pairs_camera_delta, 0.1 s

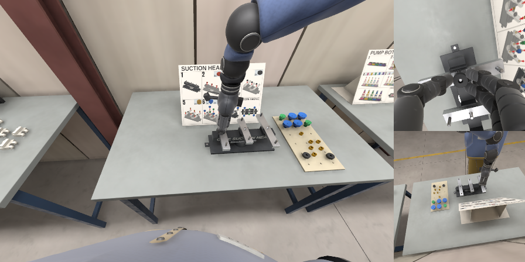R 109 -18 606, 1 66 75, 26 -73 63, 22, tips 0 -23 177, 15 21 178, -15 22 178. Base. Camera 576, 0 -66 -76

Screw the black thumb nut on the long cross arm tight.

position x=+0 y=+0 z=+0 rotation rx=+0.0 ry=+0.0 rz=+0.1 grip=-17 thumb thumb_x=+0 thumb_y=+7 thumb_z=-2 index index_x=+0 index_y=-3 index_z=-1 middle middle_x=+0 middle_y=-5 middle_z=-1 | base forward=+0 left=+0 turn_left=+0.0
